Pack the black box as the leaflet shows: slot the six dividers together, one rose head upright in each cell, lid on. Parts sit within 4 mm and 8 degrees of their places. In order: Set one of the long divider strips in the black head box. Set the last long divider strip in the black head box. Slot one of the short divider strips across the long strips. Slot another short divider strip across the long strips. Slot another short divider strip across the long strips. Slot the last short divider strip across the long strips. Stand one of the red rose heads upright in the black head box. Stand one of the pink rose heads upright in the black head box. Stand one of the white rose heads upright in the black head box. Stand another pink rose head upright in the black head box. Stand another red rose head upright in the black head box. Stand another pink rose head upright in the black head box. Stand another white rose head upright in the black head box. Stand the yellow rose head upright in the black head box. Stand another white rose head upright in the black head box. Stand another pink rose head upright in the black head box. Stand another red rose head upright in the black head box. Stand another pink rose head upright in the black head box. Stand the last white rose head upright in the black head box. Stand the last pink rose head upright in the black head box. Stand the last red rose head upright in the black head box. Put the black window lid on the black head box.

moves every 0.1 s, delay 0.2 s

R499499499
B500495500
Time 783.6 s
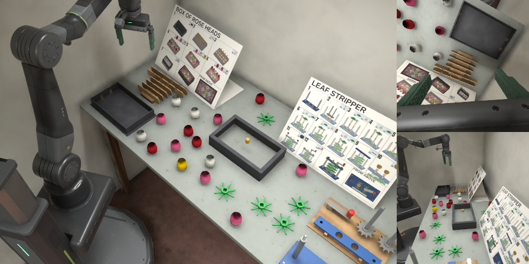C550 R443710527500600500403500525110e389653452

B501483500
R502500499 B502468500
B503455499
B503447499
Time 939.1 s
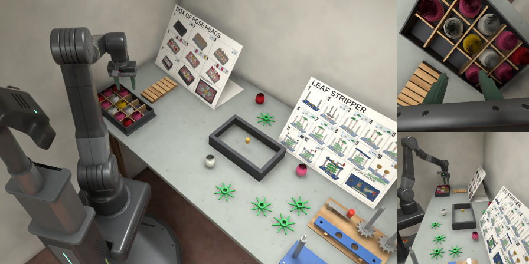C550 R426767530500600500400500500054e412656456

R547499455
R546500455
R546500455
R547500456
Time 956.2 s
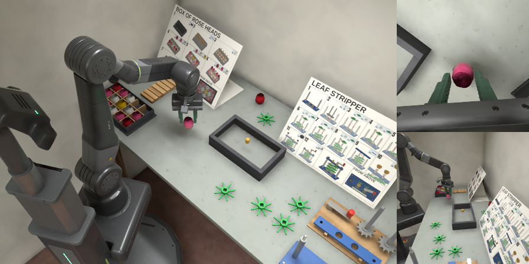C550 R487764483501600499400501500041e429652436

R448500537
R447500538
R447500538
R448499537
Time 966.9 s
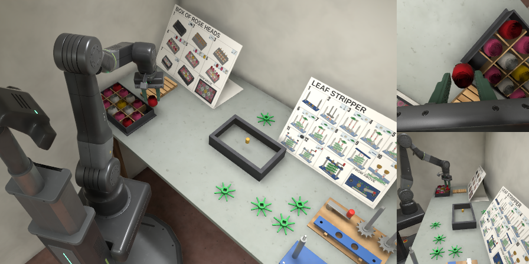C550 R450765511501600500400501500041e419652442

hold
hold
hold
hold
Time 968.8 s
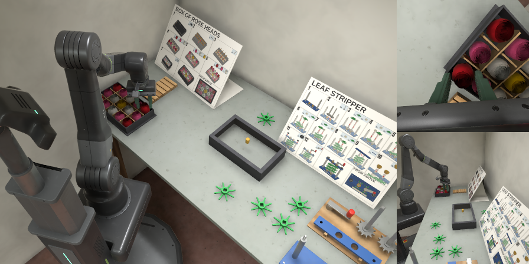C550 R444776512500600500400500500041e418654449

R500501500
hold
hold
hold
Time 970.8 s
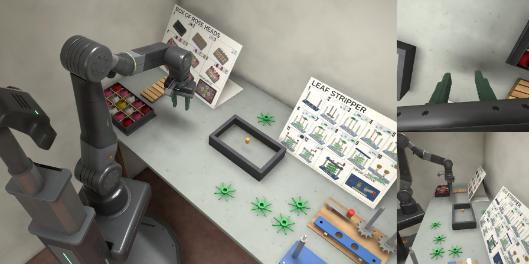C550 R486757492499600500407499537040e426652437

R556500474499510499500
R556501475500510499500
R556501475500510499500
R556500474499510499500
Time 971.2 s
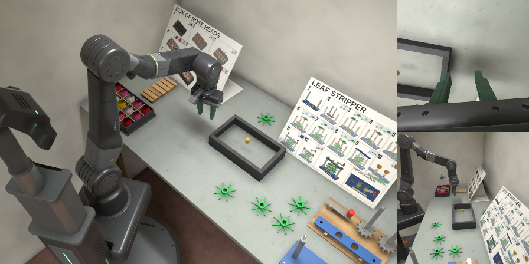C550 R510757480500600500414499550040e437654440

R555500475499510499500
R551502477500509500500
R545505479500508500500
R531508485500507499500
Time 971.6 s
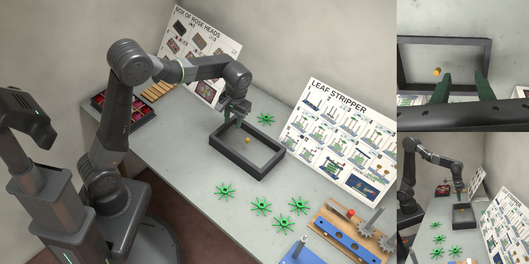C550 R534757469500600500422500563040e452659442

R517510492500506499500
R506507497
hold
hold
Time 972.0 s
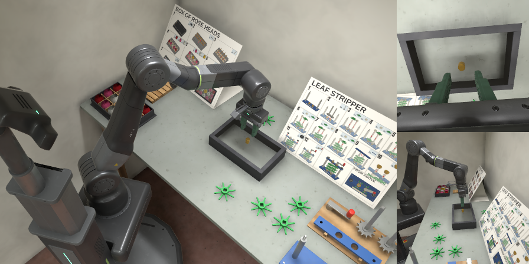C550 R546761464499600500429499570040e464665442

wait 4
R498499499
hold
hold
R499499500
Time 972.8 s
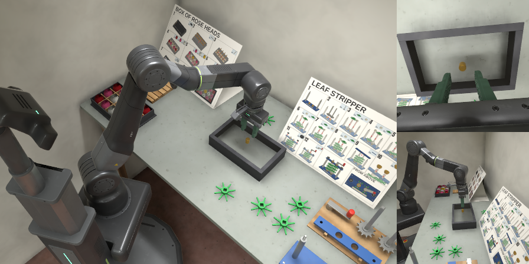C550 R546761464500600500429500570040e464665442

hold
R499502500
R499508500
R500515499
R500519499
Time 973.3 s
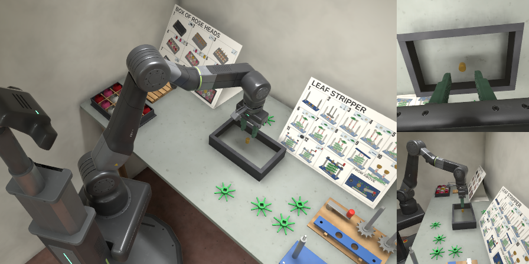C550 R546762464500600500429500570040e464665443

R499520500
R499518500
R499514500
R499509499
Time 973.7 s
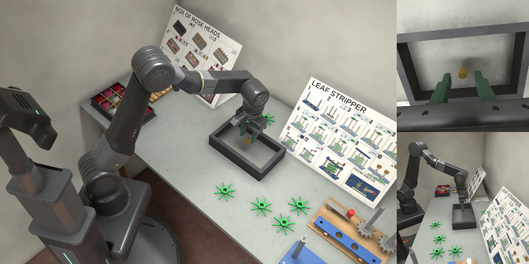C550 R546770463500600500429500570040e467667444

R499505499500500499460
hold
hold
R499499500
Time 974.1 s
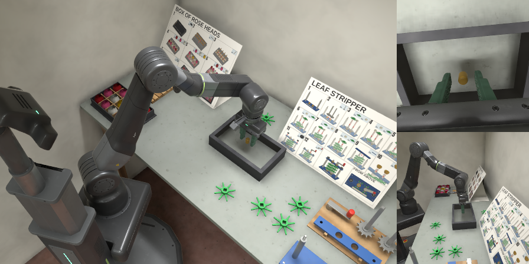C550 R546774463500600500429500570040e469668445

hold
hold
R499497500
R499492500
R499487500
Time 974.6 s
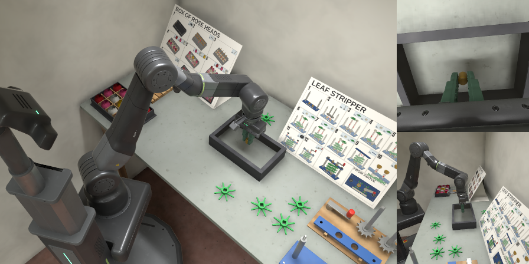C550 R546774463500600500429500570015e469668445

R499483500
R496476501
R490466503
R479467508
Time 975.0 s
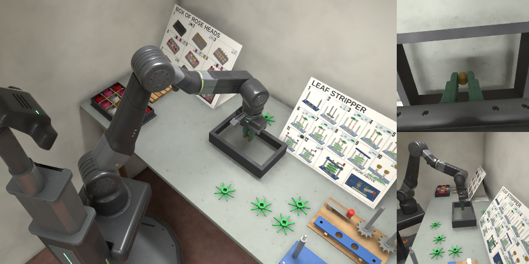C550 R546769464500600500429500570015e467667444

R464477514
R452489520
R445495523
R442498524500501501500
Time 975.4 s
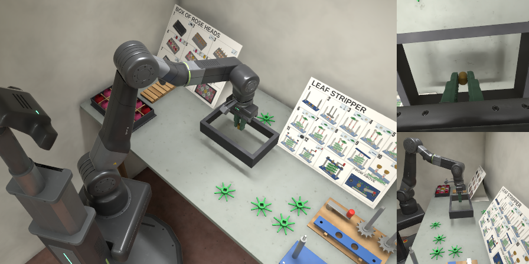C550 R537758467501600500429500570015e456661442

R441499524
R441500524
R441500525
R441499525
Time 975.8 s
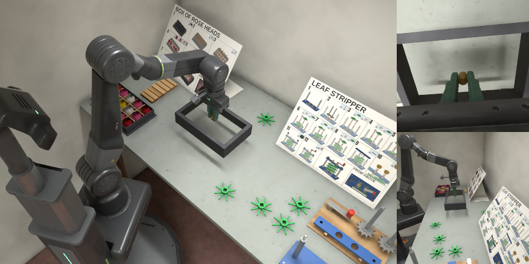C550 R510757479500600500429501571015e440655440

R441499524
R441499524
R441499525
R442499525
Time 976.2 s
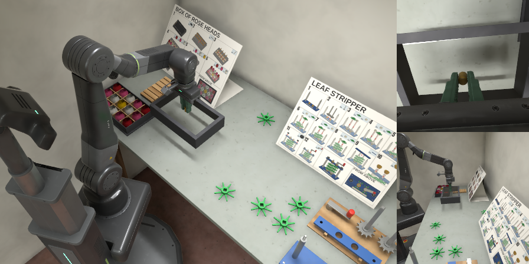C550 R485757490501600500429501571015e427652436

R442500525
R441500525
R441499525
R442499525
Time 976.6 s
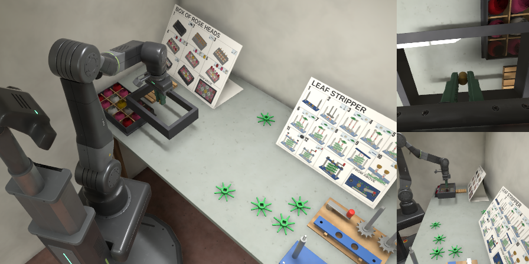C550 R460757502501600500429501571015e420651434

R442500525
R443500525
R446500524
R456502519
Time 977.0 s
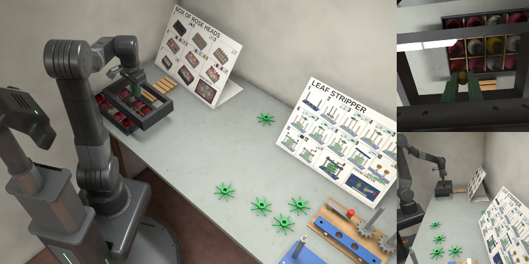C550 R434757513501600500429501571015e415651435

R470505513
R484505507
R494502503
hold
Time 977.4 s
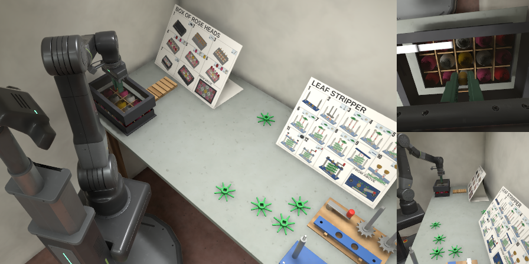C550 R419758520501600500429501571015e412652441

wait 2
R500500500
R501500500
R502500500
hold
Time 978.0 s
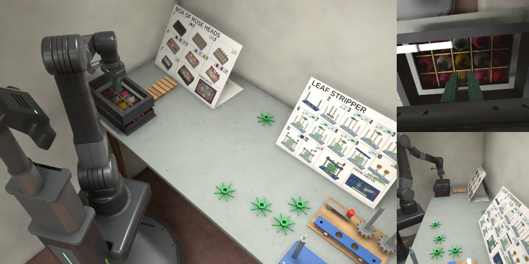C550 R417759521500600500429500571015e411652442

hold
hold
R499504499
R499509498
R499512499
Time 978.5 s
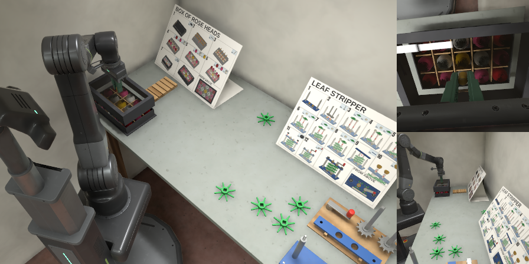C550 R418759521500600500429500571015e411652442

R500513499
R500513499
R501512499
R500512499
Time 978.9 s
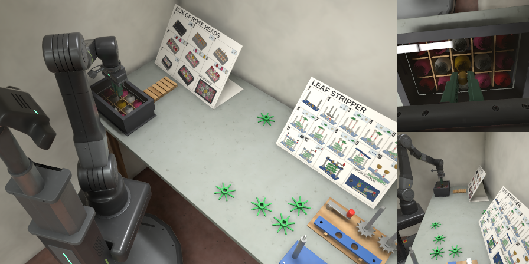C550 R417765520500600500429500571015e411653445

R500512499
R500511500
R501510499
R500507499
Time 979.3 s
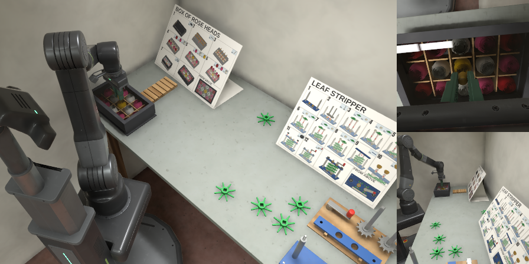C550 R417770520500600500429500571015e410654448

R500505499500500500525
hold
hold
hold
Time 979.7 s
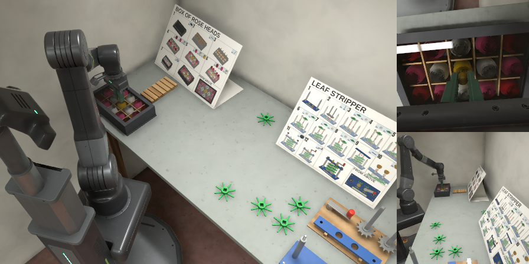C550 R417773520500600500429500571015e410654451

hold
hold
hold
R500493500
R500484500500500500540
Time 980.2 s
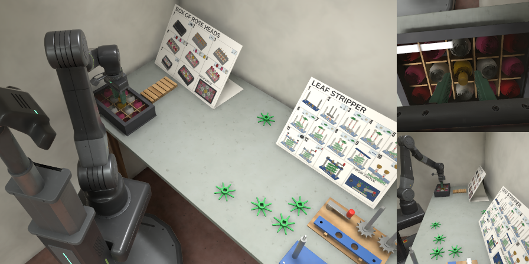C550 R417774520500600500429500571040e410655451

R500473499500500500540
R500465499500500500540
R500459499500500500540
R500457499500500500523
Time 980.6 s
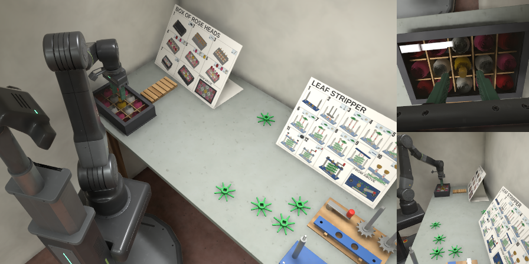C550 R417765520500600500429500571057e410653447

R500462499
R500472500
R501483500
R501490500
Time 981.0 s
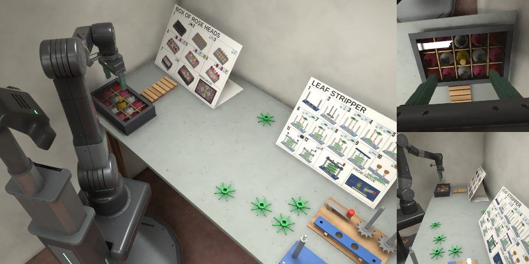C550 R417748520500600500429500571090e412651437

hold
hold
R500500499
hold
